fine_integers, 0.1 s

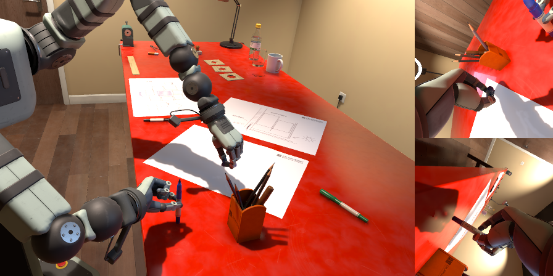R 561 110 70, 58 70 -41, -77 64 1, 2, tips 13 29 105, 13 49 105, 6 37 56, -9 35 49. L 605 273 96, 13 20 -97, -93 36 -6, 4, tips 13 -27 105, 13 -49 105, 6 -37 55, -8 -35 49. Camera 845 -316 525, -40 77 -50, 87 50 7
56075,11013,6998,-8619,18535,5710,191,1292,2853,10468,1321,4905,10540,570,3703,5632,-859,3532,4928,60489,27333,9594,-16601,23975,1259,361,1301,-2697,10463,1317,-4932,10547,577,-3703,5515,-838,-3546,4941

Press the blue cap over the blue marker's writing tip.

56074,10995,7008,-8617,18533,5707,0,1387,3482,10263,1458,4361,10376,567,3705,5646,-860,3525,4873,60240,25409,11876,-18122,24965,-826,0,1367,-3281,10324,1367,-4408,10381,575,-3701,5526,-837,-3557,4948
